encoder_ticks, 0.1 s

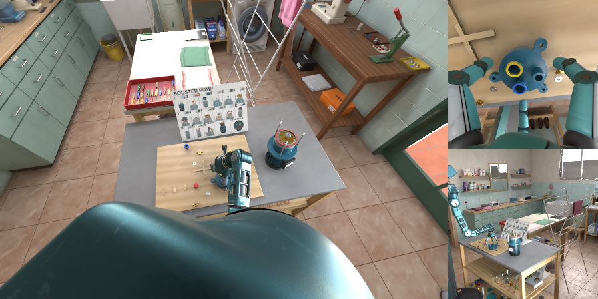R joints -28 9 92 37 -84 115, 381 237 72, -1 0 -100, 9 -100 0, 114, tips 0 -66 153, 56 33 153, -57 33 152. Torso joints 764. Base. Head 34 57. Camera 87 39 866, 45 31 -84, 56 -83 0
1725,2149,3095,2464,1089,3357,114,0,-66,153,56,33,153,-57,33,152,764,0,0,2048,2439,2699

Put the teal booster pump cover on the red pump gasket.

1725,2148,3029,2470,1144,3315,115,0,-65,152,57,33,153,-57,33,152,764,0,0,2048,2439,2699
